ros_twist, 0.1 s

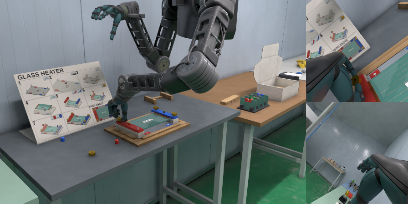R 419 42 449, 46 54 -70, 44 54 71, 96, tips 15 -12 123, 21 106 124, 4 106 125, -13 107 122. L 382 55 50, 0 1 -100, -46 89 1, 10, tips 18 -29 107, 18 -64 108, 7 -44 67, -10 -41 59. Base. Camera 528 1296 546, -22 -92 -31, -97 23 0

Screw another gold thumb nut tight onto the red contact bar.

right_twist: {linear: {x: 0.000, y: 0.000, z: 0.000}, angular: {x: 0.00, y: 0.00, z: 0.00}}
right_gripper: {position: 0.096}
right_thumb: {thumb_x: 0.000, thumb_y: 0.000, thumb_z: 0.000}
right_index: {index_x: 0.000, index_y: 0.000, index_z: 0.000}
right_middle: {middle_x: 0.000, middle_y: 0.000, middle_z: 0.000}
right_ring: {ring_x: 0.000, ring_y: 0.000, ring_z: 0.000}
left_twist: {linear: {x: -0.001, y: -0.007, z: 0.000}, angular: {x: -0.01, y: 0.04, z: -1.45}}
left_gripper: {position: 0.000}
left_thumb: {thumb_x: -0.005, thumb_y: 0.010, thumb_z: 0.011}
left_index: {index_x: -0.005, index_y: -0.010, index_z: 0.011}
left_middle: {middle_x: 0.000, middle_y: 0.000, middle_z: -0.010}
left_ring: {ring_x: 0.000, ring_y: -0.006, ring_z: -0.011}
cmd_vel: {linear: {x: 0.000, y: 0.000}, angular: {z: 0.00}}
